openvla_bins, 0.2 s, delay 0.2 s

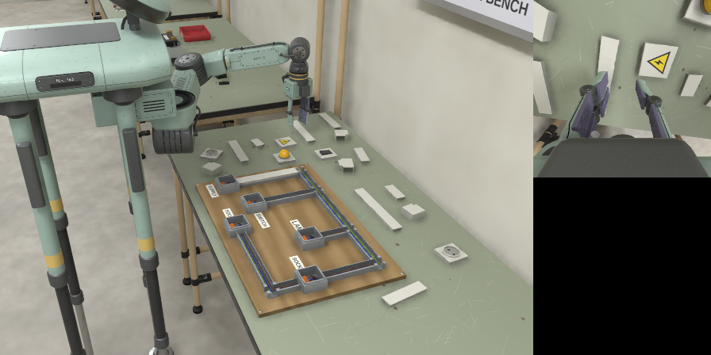R 106 -202 1898, -1 86 51, -85 26 -46, 42. Base. Camera 876, 0 -86 -52

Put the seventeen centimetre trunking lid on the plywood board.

130 132 136 129 133 131 89 128 128 128
